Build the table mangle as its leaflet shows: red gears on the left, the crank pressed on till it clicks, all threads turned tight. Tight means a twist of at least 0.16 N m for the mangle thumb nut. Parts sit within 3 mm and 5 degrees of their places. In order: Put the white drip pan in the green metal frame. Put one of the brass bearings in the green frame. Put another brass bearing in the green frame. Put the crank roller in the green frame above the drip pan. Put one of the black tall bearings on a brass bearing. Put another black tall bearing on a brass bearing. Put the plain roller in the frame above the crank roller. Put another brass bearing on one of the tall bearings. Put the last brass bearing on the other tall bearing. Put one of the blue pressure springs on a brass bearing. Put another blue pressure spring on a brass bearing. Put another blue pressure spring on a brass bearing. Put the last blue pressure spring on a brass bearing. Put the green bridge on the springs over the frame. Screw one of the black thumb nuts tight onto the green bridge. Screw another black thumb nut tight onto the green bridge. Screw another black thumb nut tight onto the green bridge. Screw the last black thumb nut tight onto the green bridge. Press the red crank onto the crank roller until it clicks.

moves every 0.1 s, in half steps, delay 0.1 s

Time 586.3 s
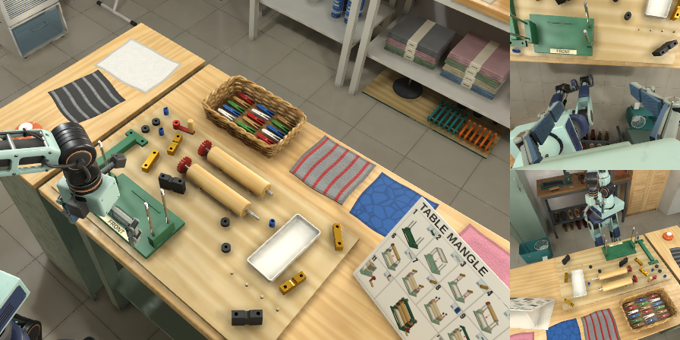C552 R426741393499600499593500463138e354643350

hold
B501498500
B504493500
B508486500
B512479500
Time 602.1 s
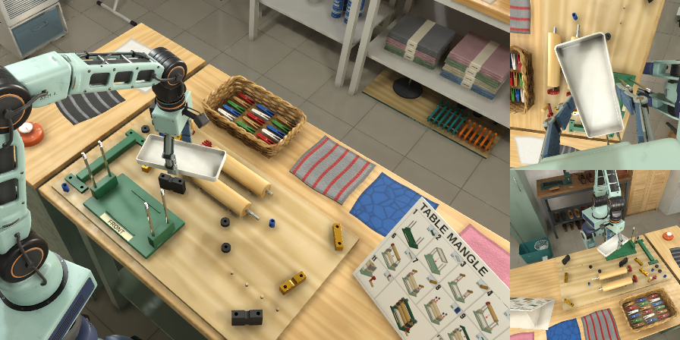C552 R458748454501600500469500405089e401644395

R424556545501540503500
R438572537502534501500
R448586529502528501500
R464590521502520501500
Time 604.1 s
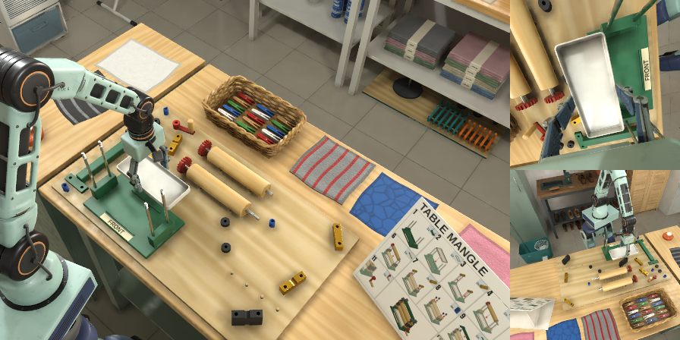C552 R435786463499600500436500423089e403651412

R461516453
R462514454
R464516455
R468522460
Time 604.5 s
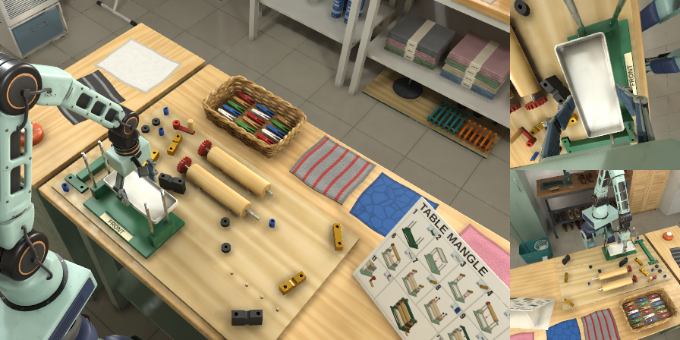C552 R426790452500600500436500423089e399648407

R479532473
R489540487
R496542495
R498536499
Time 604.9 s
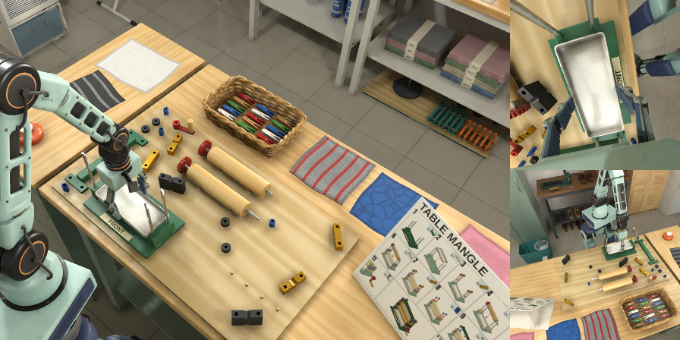C552 R422797447500600500436500423089e401650411

R500524500
R502516501
hold
hold
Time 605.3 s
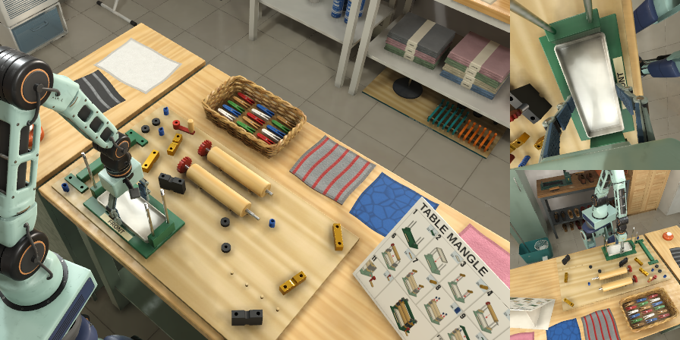C552 R422802447499600500436499423090e403652415

R500504500
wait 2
R500500500500500500500e506500494
R500496500
R497496501
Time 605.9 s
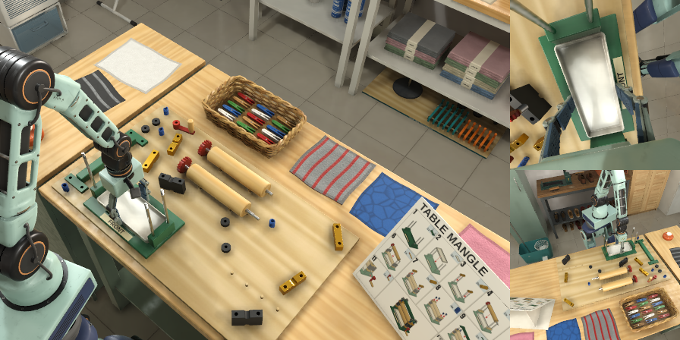C552 R422802447499600499436498423089e404652415

hold
R497500501
R500502500
R500502500
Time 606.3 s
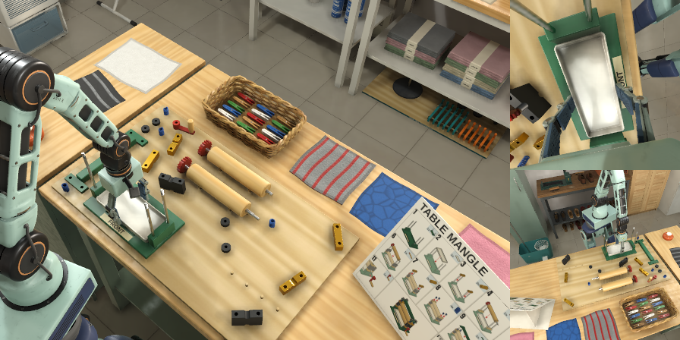C552 R422801447499600499436499423089e403652414

hold
hold
R500500500500500500512
hold
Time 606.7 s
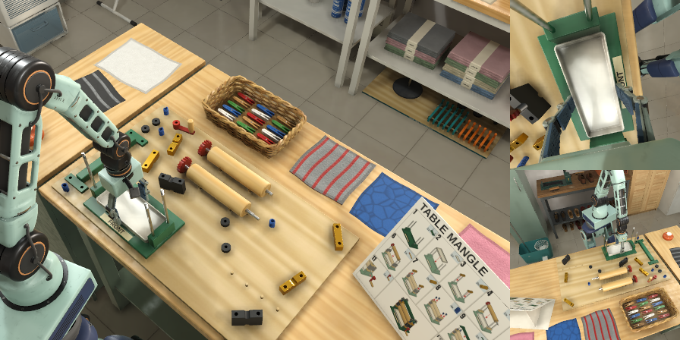C552 R422802447499600499436499423089e404652414

hold
hold
hold
hold
R498480499
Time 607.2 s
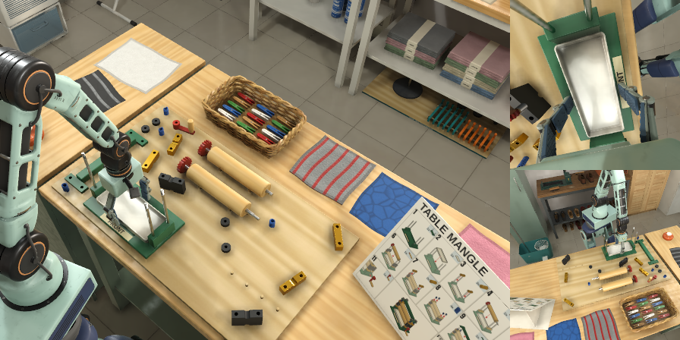C552 R422802447499600499436499423102e404652414

R498458499500500500491
R498430499
R500408500
R504396498
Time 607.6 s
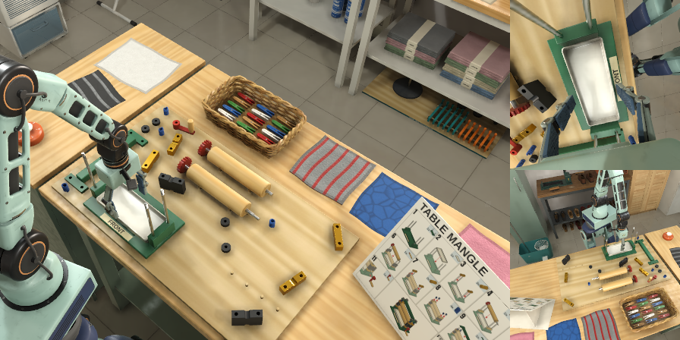C552 R421790447499600499436499423093e399648406

R508392495
R517392491499502502500
R527396486501502503500
R544406477502502504500
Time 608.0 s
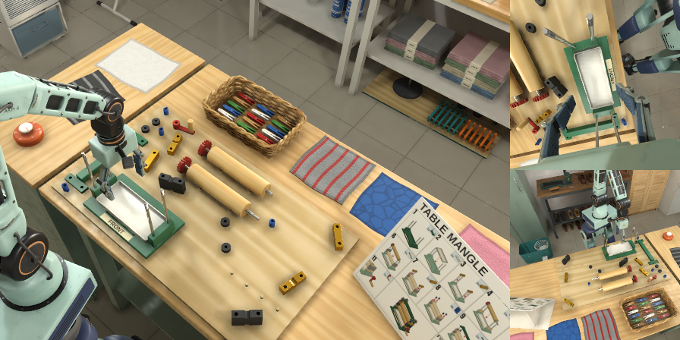C552 R424767446499600500435499424093e391642388

R560416471502504504500
R577436465503506507500
R589456460503506507500
R597476455506506506500
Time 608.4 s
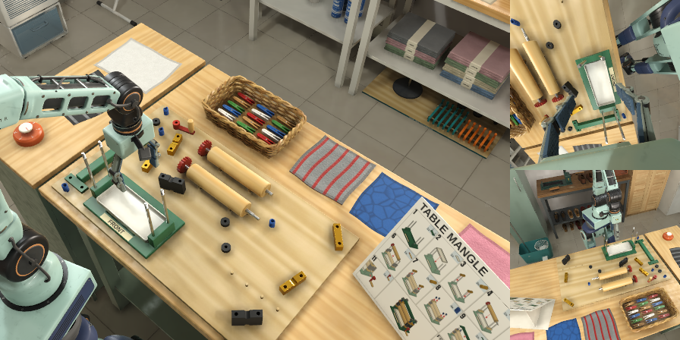C552 R440750438494600504433499426093e389641379

R599494452506506506500
R599508452506506506500
R599518455506506506500
R596528457504504505500
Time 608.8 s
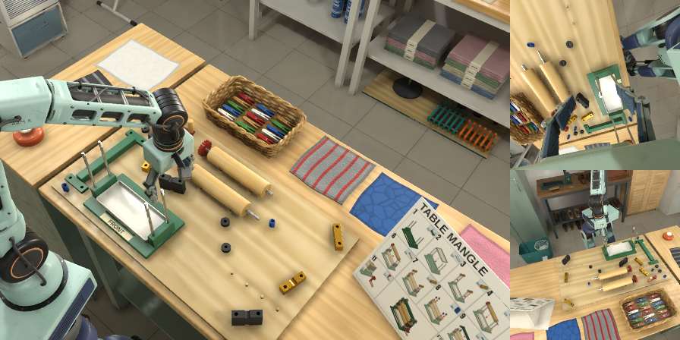C552 R462750428489599510429499429093e398643386

R597534455505504503500
R593538458507506504500
R592540455507506504500
R590544459505506503500
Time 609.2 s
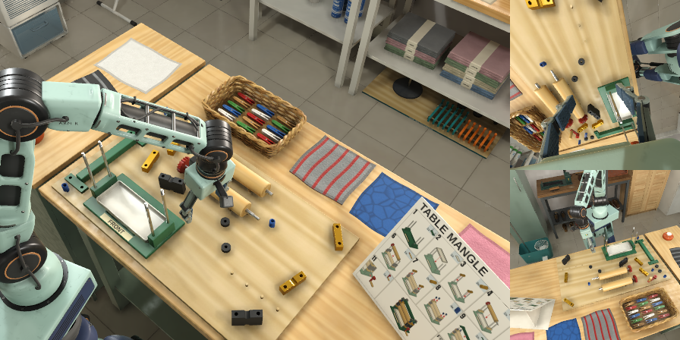C552 R480757420485598514427499431093e411647394

R587548459505506503500
R586550461505506503500e591550501
R587554459507506504500e593556493
R585554460508504502500
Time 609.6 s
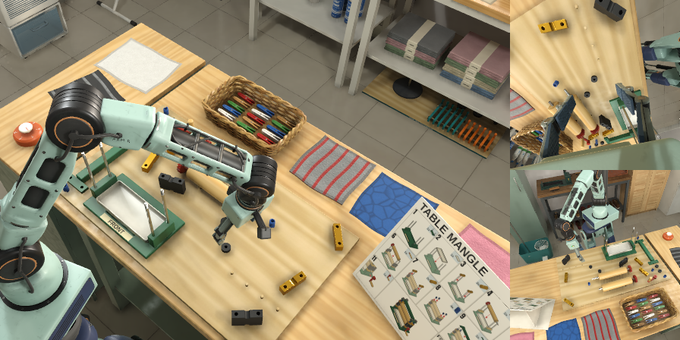C552 R499768411482596519424499435093e431657397

R584556462505504503500
R584558462505506503500
R583560463506506501500
R577558465506504501500
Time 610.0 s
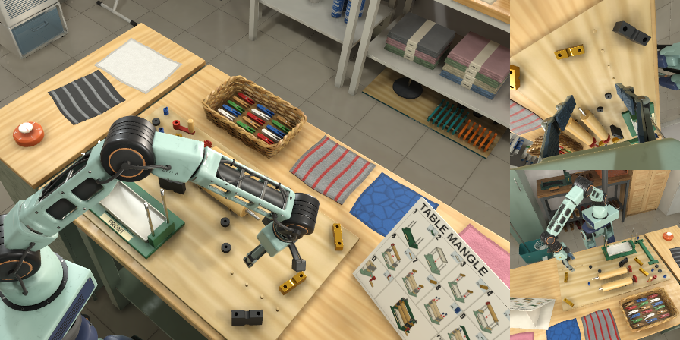C552 R518781402479595525422499437093e451673394

R571554468505504503500
R559548475506504501500
R546540481504504500500
R532528486
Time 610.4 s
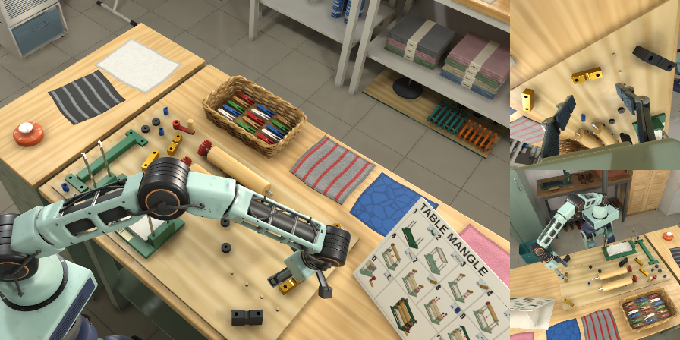C552 R532792396477593529421499439093e465692387

R520518491501502498500
R509508496
hold
hold
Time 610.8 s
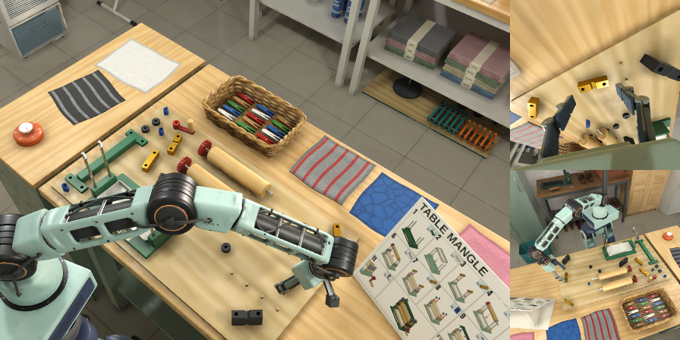C552 R535796394478593530420500440093e469700384

hold
R499516502
R501532503
R501540503
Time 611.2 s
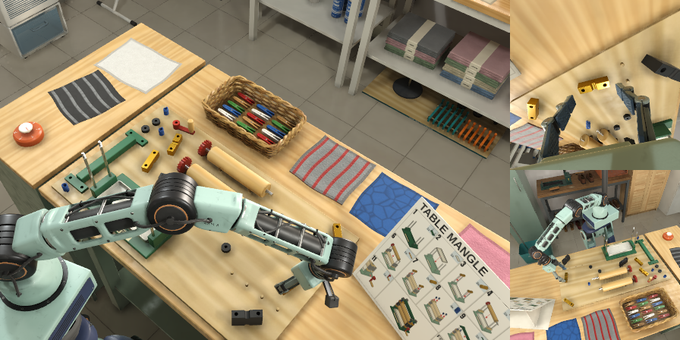C552 R535798394478593530420500440093e469700384

R502540501500498500500
R500532500
R500520500
R500508500
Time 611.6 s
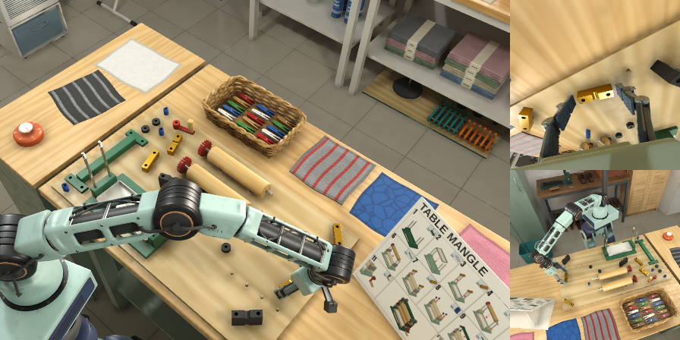C552 R535805395477593530421500439093e471705384

hold
R500500500
R500500500500500500473
hold
hold
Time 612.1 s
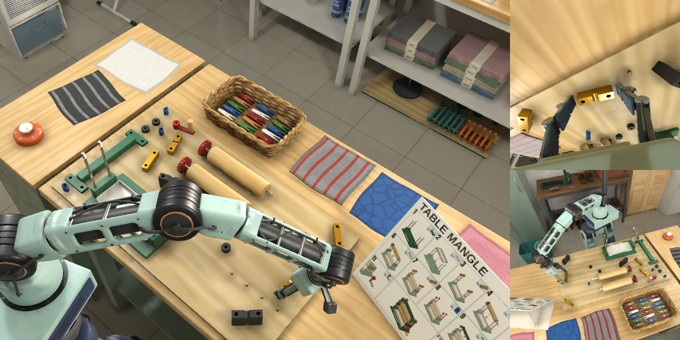C552 R535806395477593530421500439089e471706384

hold
hold
hold
hold
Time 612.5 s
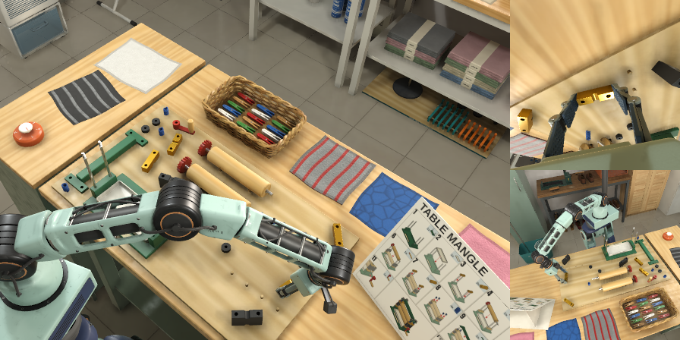C552 R535806395477593530420500439075e471706384

hold
R500480500
R497456501
R483430506
R461416511500498500500
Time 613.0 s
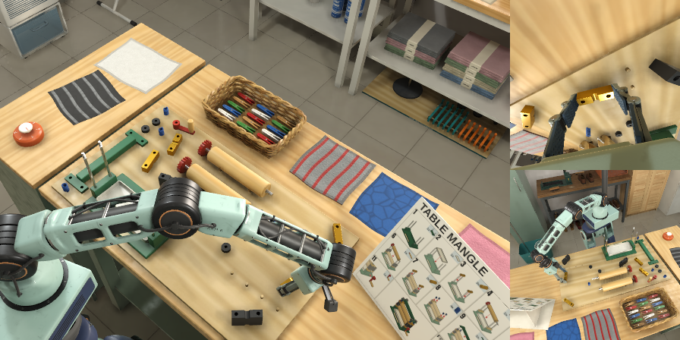C552 R535800395477593530420500439075e469699385

R439414520500494500500
R424424526499494502500
R415434528501494503500
R410438530501492503500
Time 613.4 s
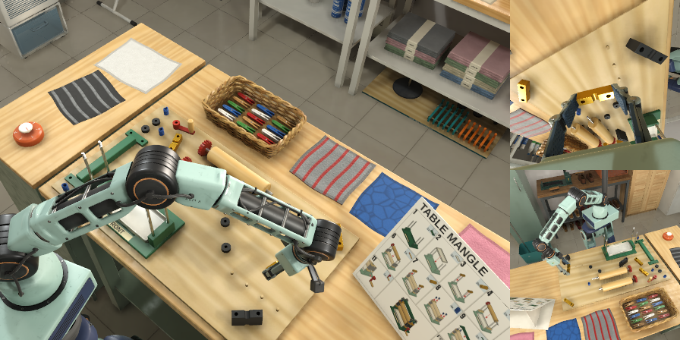C552 R521783400477593529422501437075e456677390

R405442529501492503500
R404446531499492502500
R403448533499492502500
R403450533501492503500
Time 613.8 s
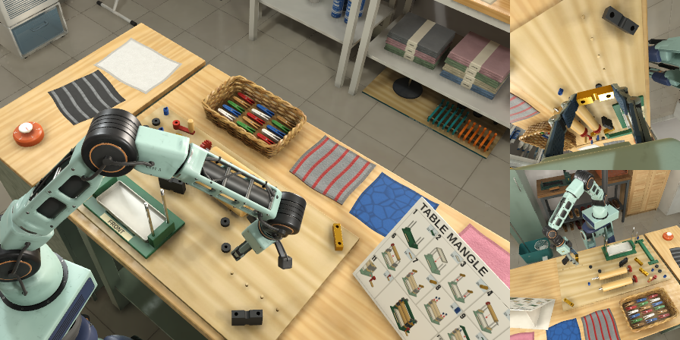C552 R504772405476593528426501433075e443664392

R402454532501492503500
R402456532501492503500
R402456532501490503500
R402458535501490503500
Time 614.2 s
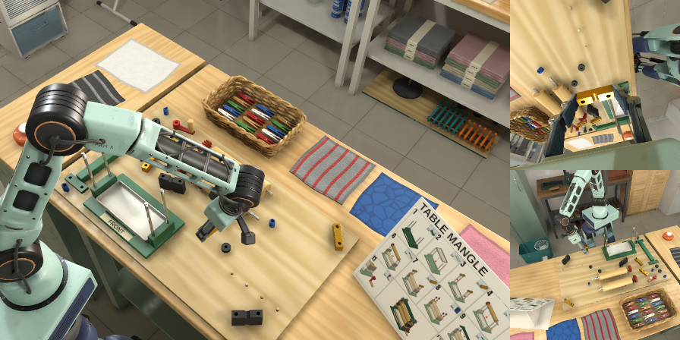C552 R480761413474593526430501429075e420649390

R403460533499492502500
R410464530499494502500
R424468526501494503500
R438476521501494503500
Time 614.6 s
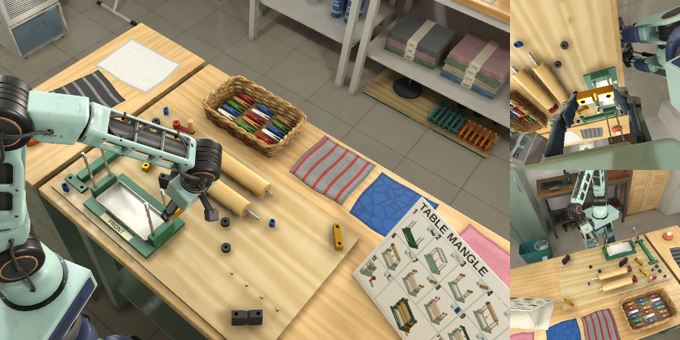C552 R459753420473593524434500425075e402643384

R458484515
R474490508
R488494504
hold
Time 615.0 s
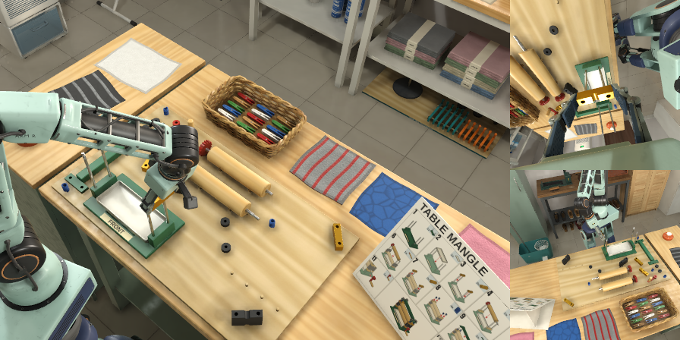C552 R451750422471593524436500423075e398642382

hold
hold
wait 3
R499498502
R497500505
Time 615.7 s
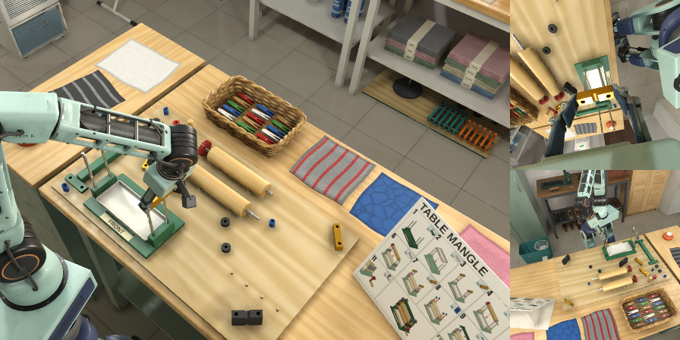C552 R451750423471593524436500423075e397642382

R493502508
R492504509
R493504508499500502500
R493504508
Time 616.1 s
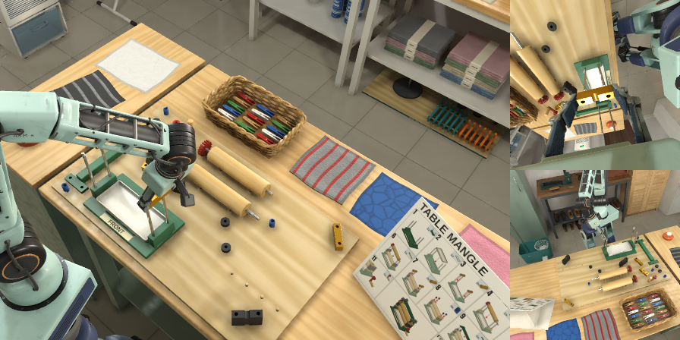C552 R450750424471593524436500423075e397642382

R493502508
R493502508
R493502508
R495504509499502502500
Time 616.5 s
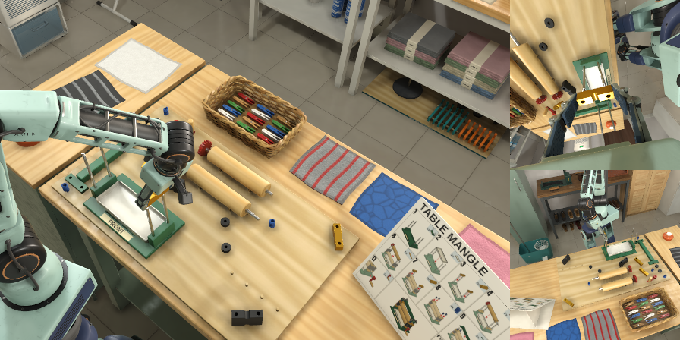C552 R448751426471593523436499423075e397642382

R496504507
R497506505
R496508502
R497510501
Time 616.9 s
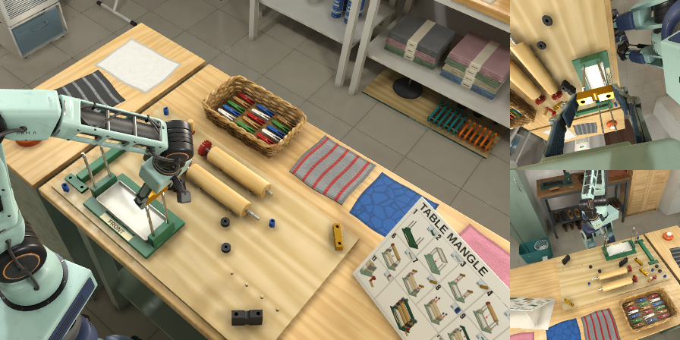C552 R447753427470593523435498424075e398642383

R500510500
R500510500
R500510500
R500510500
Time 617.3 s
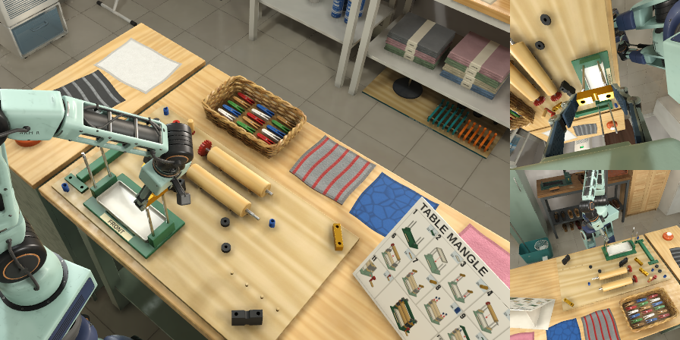C552 R447755427470593523435498424075e399642384

R500510500
R500510500
R500510500
R500508500
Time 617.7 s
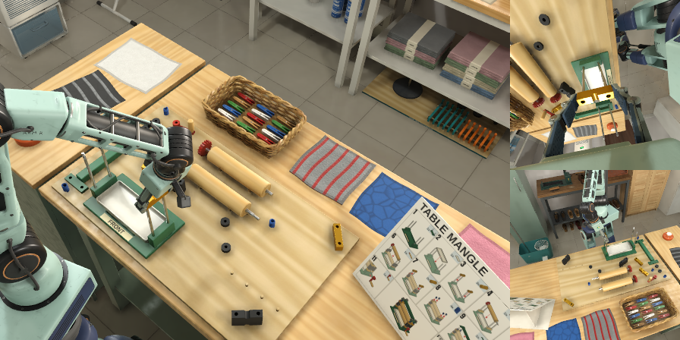C552 R447758427470593523435498424075e400643385

R500506500
hold
R500498500
hold
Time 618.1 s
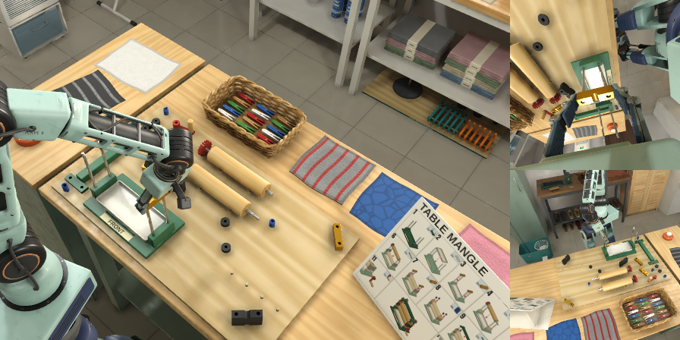C552 R447758427470593523435498424075e401643385

hold
hold
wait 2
R501500498506500506500
R504500498507500509500
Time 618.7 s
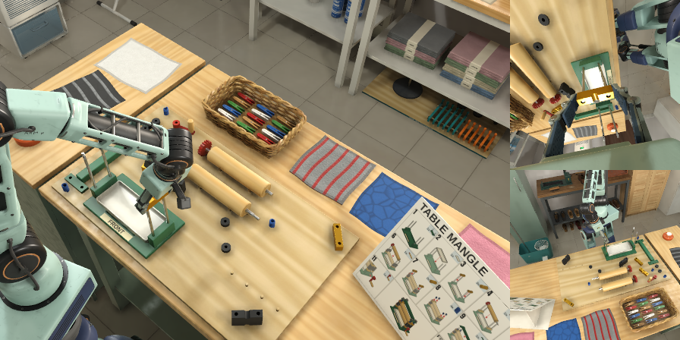C552 R447758427470593523435498424075e400643385

R500500500497500498500
R499498502489500484500
R497498501499500486500
R501500498511500497500
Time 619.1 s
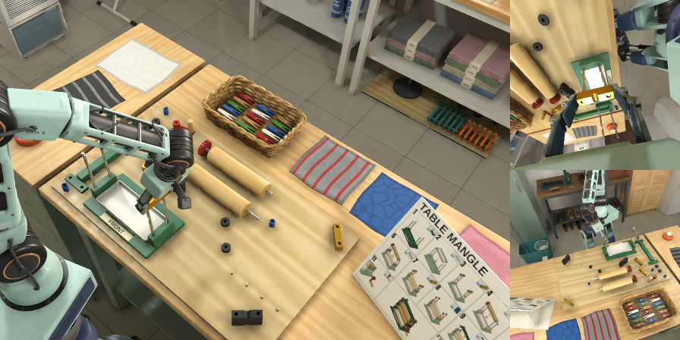C552 R447759427472593522435498424075e399642385

R503502499503500511500
R503502502488500516500
R502502504491500507500
R500502500503500495500
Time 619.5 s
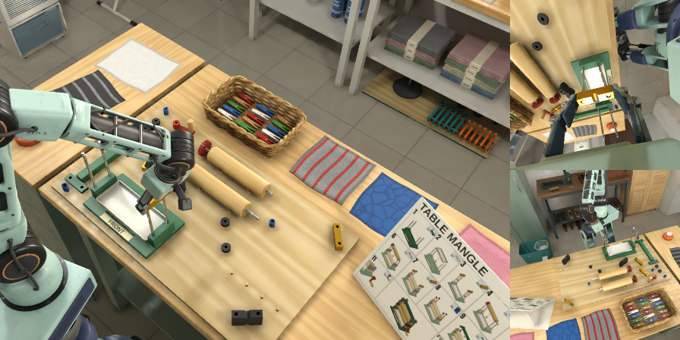C552 R447759427467592522436495424075e402643387

hold
hold
hold
hold
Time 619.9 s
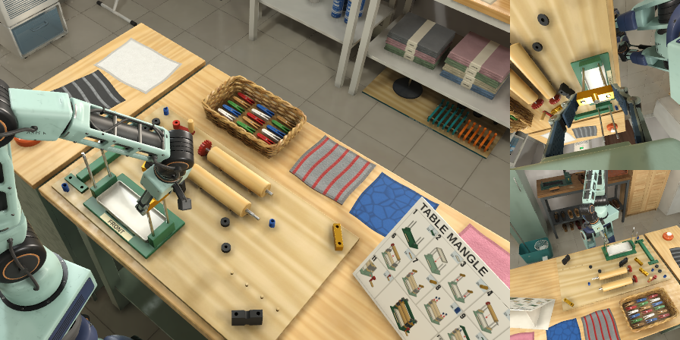C552 R447759427469592523436497424075e401643386

R500518500
R500538500503500499500
R502556501
R502566501
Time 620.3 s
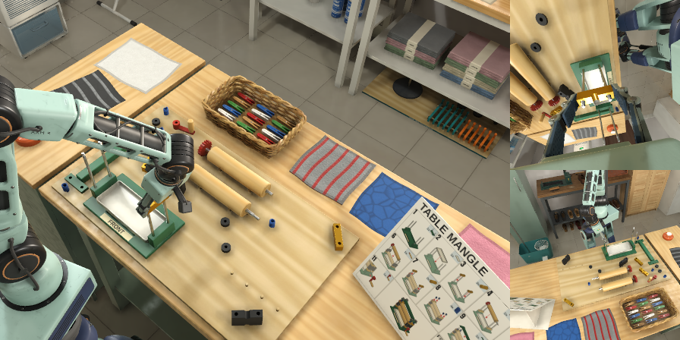C552 R447763427470592523436498424075e403643387

R502570501
R502570501
R502566501
R502556501
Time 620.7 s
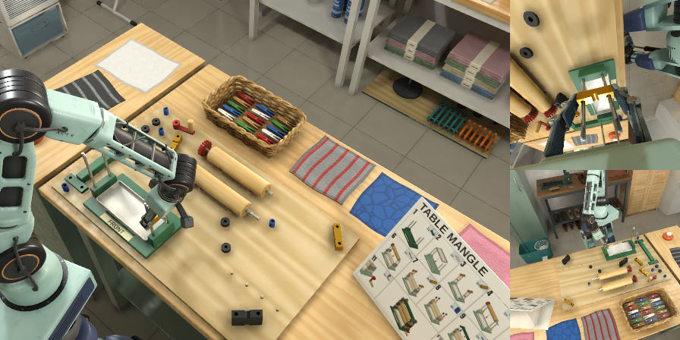C552 R447779427470592524435499424075e413647394

R502546501
R502538501
R502526501
R502518501
